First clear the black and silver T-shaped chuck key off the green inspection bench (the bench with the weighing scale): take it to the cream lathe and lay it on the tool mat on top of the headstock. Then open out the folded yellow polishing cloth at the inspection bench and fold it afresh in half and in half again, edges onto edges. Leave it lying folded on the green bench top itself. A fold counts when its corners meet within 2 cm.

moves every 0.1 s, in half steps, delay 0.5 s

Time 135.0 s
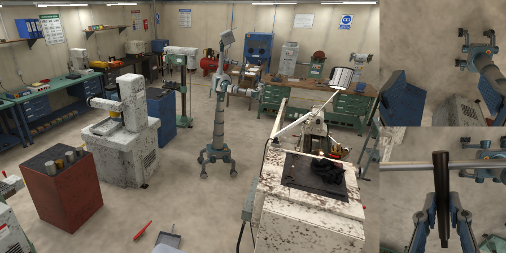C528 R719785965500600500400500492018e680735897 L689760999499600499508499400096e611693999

R468498358500522500500
R460496354498522500500
R450488352498524500500
R438482352500524502500
R430474356500524502500
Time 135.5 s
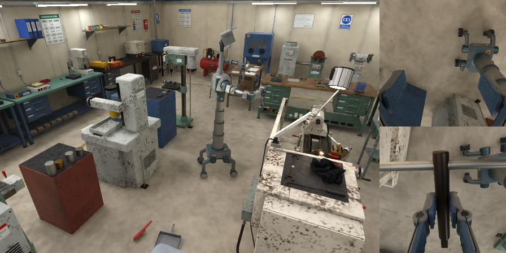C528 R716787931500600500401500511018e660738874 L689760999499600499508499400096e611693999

R420468360498522500500
R414460368498522500500
R408452376498522502500e388454490 Le506500498
R404444386498520502500e392446500
R402436398498518502500e400440510
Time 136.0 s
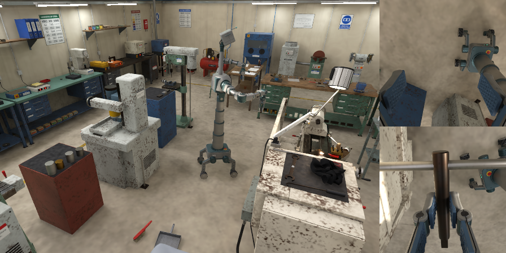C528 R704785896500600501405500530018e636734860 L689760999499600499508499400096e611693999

R402430410500518500500e408442518
R402426420500518500500e414440526
R406422432500516502500e426442530
R410420444498512502500e438446532
R418422456498510502500e448452532
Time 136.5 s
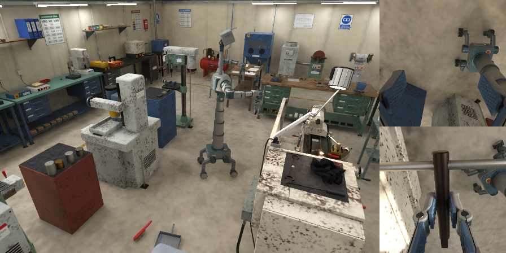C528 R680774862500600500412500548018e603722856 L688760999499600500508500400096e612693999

R426428468500510500500e454454534
R438434476500508500500e466460530
R448444484500506502500e476466526
R462456490e484474520
R474470496500502500500e490484512
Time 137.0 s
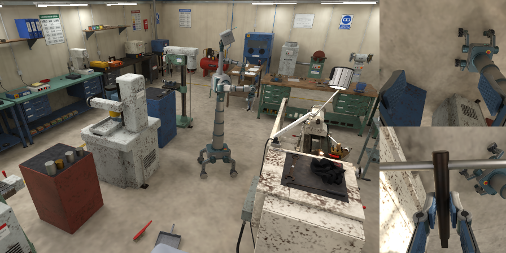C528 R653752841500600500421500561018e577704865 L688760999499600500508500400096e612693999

R488482500e494492506
hold
hold
hold
R496494502
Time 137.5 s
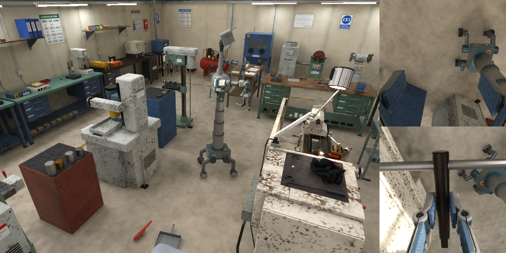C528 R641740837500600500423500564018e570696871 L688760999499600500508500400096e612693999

B500499500
B498495500
B495489500
B492483500
B489477500
B487472500
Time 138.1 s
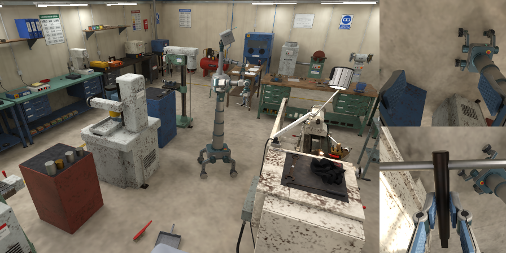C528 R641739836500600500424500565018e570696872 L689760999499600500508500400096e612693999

B484466500
R498502490 B482461500
B479457501
B477453501
B475449500
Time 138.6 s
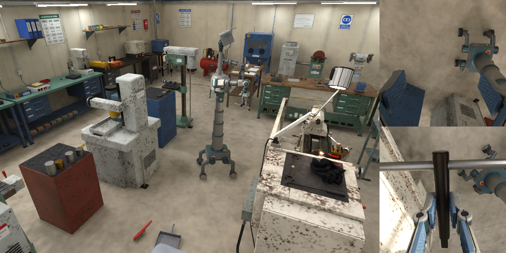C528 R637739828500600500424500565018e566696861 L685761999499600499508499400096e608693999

B474445500
B473442500
B471439500
B470437500
B469435501
